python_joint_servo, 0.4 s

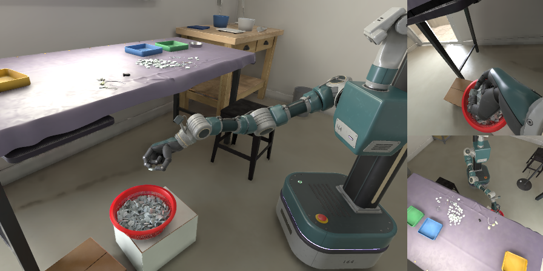R joints 61 -1 -40 50 19 -52 88, 801 93 456, 32 68 -66, 83 -54 -15, 8, tips 18 30 106, 18 61 108, 6 44 67, -10 42 60, -22 40 54. Torso joints 190. Camera 705 762 994, -9 -86 -50, -100 6 8
arm.servo_j([1.072, -0.026, -0.699, 0.865, 0.336, -0.905, 1.543])
arm.gripper.move(0.008)
arm.move_thumb(0.018, 0.030, 0.106)
arm.move_index(0.018, 0.061, 0.108)
arm.move_middle(0.006, 0.044, 0.067)
arm.move_ring(-0.010, 0.042, 0.060)
arm.move_little(-0.022, 0.040, 0.054)
torso.move(0.190)

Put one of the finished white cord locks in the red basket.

arm.servo_j([1.073, -0.024, -0.699, 0.870, 0.337, -0.911, 1.544])
arm.gripper.move(0.004)
arm.move_thumb(0.017, 0.032, 0.105)
arm.move_index(0.019, 0.057, 0.106)
arm.move_middle(0.006, 0.044, 0.068)
arm.move_ring(-0.010, 0.042, 0.059)
arm.move_little(-0.021, 0.040, 0.054)
torso.move(0.147)
